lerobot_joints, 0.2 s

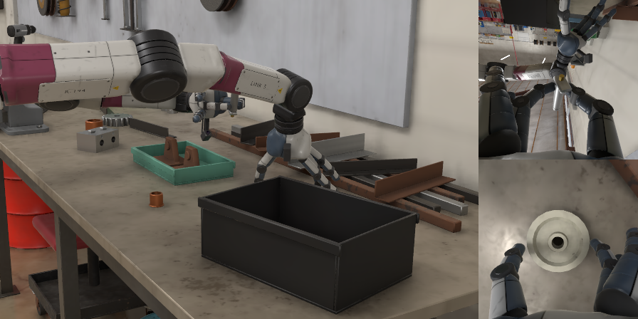R joints 102 12 47 32 -36 -59 45, 775 -184 40, 21 27 -94, 79 -62 0, 110, tips 0 -66 147, 23 100 130, 0 61 149, -23 98 134. L joints 78 8 122 26 151 76 -5, 718 -26 194, 0 -100 6, 100 0 -1, 11, tips 0 17 143, 23 -89 140, 0 -11 146, -23 -82 144. Torso joints 202. Camera -52 -1378 470, 49 84 -25, 86 -50 1
{"right_j1.pos": 101.6, "right_j2.pos": 12.0, "right_j3.pos": 47.1, "right_j4.pos": 32.4, "right_j5.pos": -36.1, "right_j6.pos": -59.3, "right_j7.pos": 44.9, "right_grip.pos": 87, "right_thumb_x.pos": 0.0, "right_thumb_y.pos": -66.3, "right_thumb_z.pos": 147.1, "right_index_x.pos": 23.0, "right_index_y.pos": 100.5, "right_index_z.pos": 130.4, "right_middle_x.pos": 0.0, "right_middle_y.pos": 61.2, "right_middle_z.pos": 149.3, "right_ring_x.pos": -23.0, "right_ring_y.pos": 97.6, "right_ring_z.pos": 133.6, "left_j1.pos": 77.6, "left_j2.pos": 7.6, "left_j3.pos": 121.8, "left_j4.pos": 25.8, "left_j5.pos": 151.1, "left_j6.pos": 76.2, "left_j7.pos": -5.2, "left_grip.pos": 8, "left_thumb_x.pos": 0.0, "left_thumb_y.pos": 17.5, "left_thumb_z.pos": 143.3, "left_index_x.pos": 23.0, "left_index_y.pos": -89.0, "left_index_z.pos": 140.0, "left_middle_x.pos": 0.0, "left_middle_y.pos": -10.7, "left_middle_z.pos": 145.6, "left_ring_x.pos": -23.0, "left_ring_y.pos": -81.7, "left_ring_z.pos": 144.0, "t1.pos": 202.2}

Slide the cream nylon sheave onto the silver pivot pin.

{"right_j1.pos": 99.1, "right_j2.pos": 10.1, "right_j3.pos": 47.4, "right_j4.pos": 28.1, "right_j5.pos": -35.5, "right_j6.pos": -59.8, "right_j7.pos": 43.5, "right_grip.pos": 93, "right_thumb_x.pos": 0.0, "right_thumb_y.pos": -67.3, "right_thumb_z.pos": 145.9, "right_index_x.pos": 23.0, "right_index_y.pos": 102.8, "right_index_z.pos": 129.0, "right_middle_x.pos": 0.0, "right_middle_y.pos": 66.4, "right_middle_z.pos": 147.0, "right_ring_x.pos": -23.0, "right_ring_y.pos": 101.8, "right_ring_z.pos": 129.3, "left_j1.pos": 77.6, "left_j2.pos": 7.5, "left_j3.pos": 121.8, "left_j4.pos": 25.7, "left_j5.pos": 151.1, "left_j6.pos": 76.3, "left_j7.pos": -5.3, "left_grip.pos": 0, "left_thumb_x.pos": 0.0, "left_thumb_y.pos": -2.8, "left_thumb_z.pos": 134.1, "left_index_x.pos": 23.0, "left_index_y.pos": -89.6, "left_index_z.pos": 140.1, "left_middle_x.pos": 0.0, "left_middle_y.pos": 24.7, "left_middle_z.pos": 123.0, "left_ring_x.pos": -23.0, "left_ring_y.pos": -81.4, "left_ring_z.pos": 144.2, "t1.pos": 202.4}
